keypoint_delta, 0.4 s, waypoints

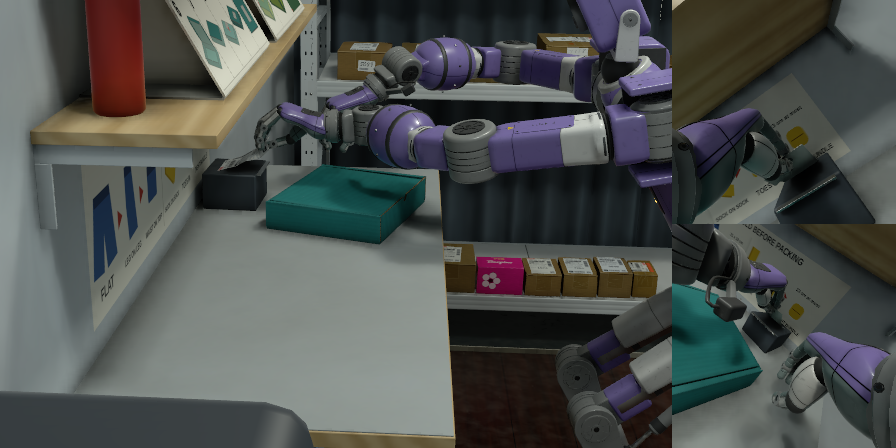R 3 567 2157, -25 97 -7, -93 -26 -25, 20, tips 15 29 124, 21 64 125, 4 64 125, -13 65 122. L -143 528 2021, -75 65 10, 65 76 -9, 0, tips 15 -42 124, 21 -52 125, 3 -52 125, -12 -46 120. Base. Camera 655, 0 33 94, 100 -1 0

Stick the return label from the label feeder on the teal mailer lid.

R500500500504501502496499498t500500500i500501500m500500500r500500500 L500492500496495501497495501t501483493i499510496m501505498r500500500 B500500500
